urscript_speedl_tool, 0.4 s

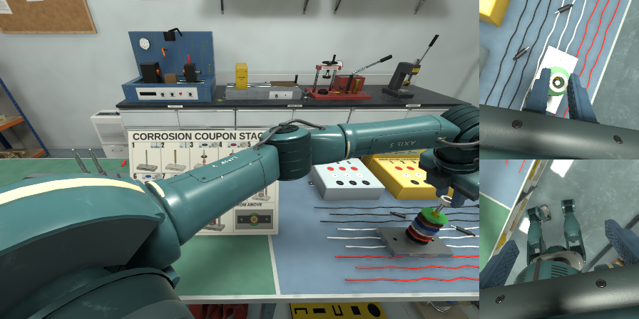R 292 52 55, 0 100 0, 72 0 -69, 110. L 479 319 319, 48 87 9, 18 0 -98, 22. Base. Head 44 34. Camera 501, 0 56 83, 100 0 0

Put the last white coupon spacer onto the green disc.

speedl(in_tool([0.000, 0.000, 0.000, 0.00, 0.00, 0.00]), a=5) # right
rq_move(0) # right
speedl(in_tool([-0.017, 0.003, 0.027, 0.00, 0.00, 0.00]), a=5) # left
rq_move(223) # left
set_base([0.000, 0.000, 0.000])
set_head([0.00, 0.00])
